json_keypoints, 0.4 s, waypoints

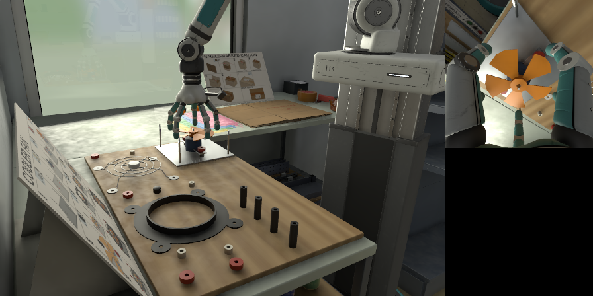R 357 -415 916, -1 0 -100, 90 -44 -1, 145, tips 0 -81 147, 77 -25 147, 47 65 147, -48 65 147, -77 -25 147. Base. Camera 1072 445 1243, -66 -67 -33, -71 70 1
{"arm": {"points": [358.5, -415.7, 1036.2, 282.3, -379.3, 917.4, 431.1, -451.5, 915.0], "thumb": [0.0, -80.9, 147.2], "index": [76.9, -25.0, 146.5], "middle": [47.5, 64.8, 147.1], "ring": [-47.9, 65.3, 146.9], "little": [-77.2, -25.1, 146.7]}, "base": [0.0, 0.0, 0.000]}

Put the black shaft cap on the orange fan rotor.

{"arm": {"points": [367.5, -412.3, 1066.2, 299.2, -378.7, 946.5, 435.3, -444.7, 945.9], "thumb": [0.0, -71.5, 147.2], "index": [68.5, -21.9, 146.5], "middle": [42.5, 58.8, 147.1], "ring": [-42.8, 59.1, 146.9], "little": [-68.8, -22.0, 146.7]}, "base": [-0.4, 0.4, 0.000]}
